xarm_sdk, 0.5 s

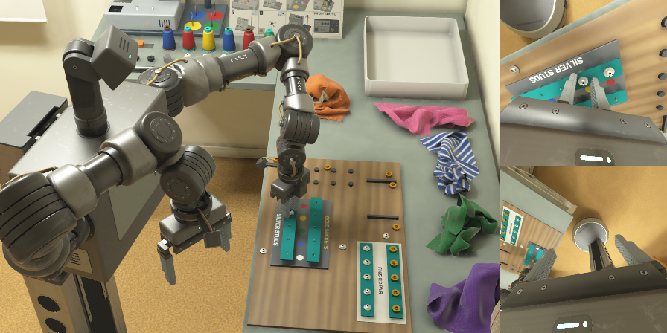R 372 -212 456, 0 0 -100, -50 -86 0, 110. L 365 358 47, 0 0 -100, 36 93 0, 26. Base. Camera 790 -994 1452, -28 70 -66, 94 35 -3
right.set_servo_cartesian([372.2, -211.7, 456.1, -180.0, -0.2, -30.3])
right.set_gripper_position(850)
left.set_servo_cartesian([364.9, 358.4, 46.6, -179.8, -0.1, 158.9])
left.set_gripper_position(202)
base.move(0.0, 0.0, 0.0)

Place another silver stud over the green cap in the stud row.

right.set_servo_cartesian([372.0, -211.8, 456.0, -179.9, -0.2, -30.3])
left.set_servo_cartesian([439.3, 363.5, 70.3, -179.8, 0.1, 149.0])
left.set_gripper_position(233)
base.move(0.1, 0.0, 0.0)
